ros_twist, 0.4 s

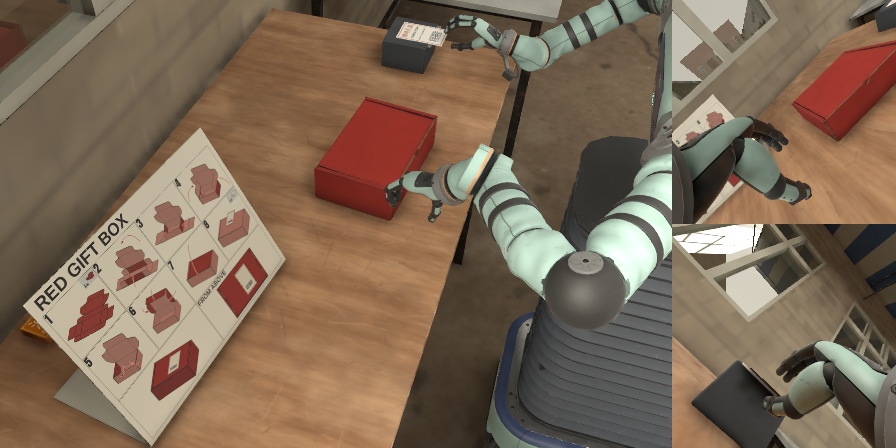R 524 -439 81, 90 -1 -44, 44 -1 90, 31, tips 13 17 104, 18 61 106, 3 61 105. L 457 222 143, 11 -14 -98, -97 21 -13, 56, tips 12 -5 105, 18 -74 105, 4 -74 106. Base. Camera 304 1119 1033, 22 -66 -72, -95 -32 0

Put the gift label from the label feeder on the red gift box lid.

right_twist: {linear: {x: 0.057, y: -0.002, z: -0.004}, angular: {x: 0.00, y: -0.01, z: 0.00}}
right_gripper: {position: 0.031}
right_thumb: {thumb_x: 0.000, thumb_y: 0.000, thumb_z: 0.000}
right_index: {index_x: 0.000, index_y: 0.000, index_z: 0.000}
right_middle: {middle_x: 0.000, middle_y: 0.000, middle_z: 0.000}
left_twist: {linear: {x: 0.000, y: 0.000, z: 0.000}, angular: {x: 0.00, y: 0.00, z: 0.00}}
left_gripper: {position: 0.057}
left_thumb: {thumb_x: 0.000, thumb_y: 0.000, thumb_z: 0.000}
left_index: {index_x: 0.000, index_y: 0.000, index_z: 0.000}
left_middle: {middle_x: 0.000, middle_y: 0.000, middle_z: 0.000}
cmd_vel: {linear: {x: 0.000, y: 0.000}, angular: {z: 0.000}}
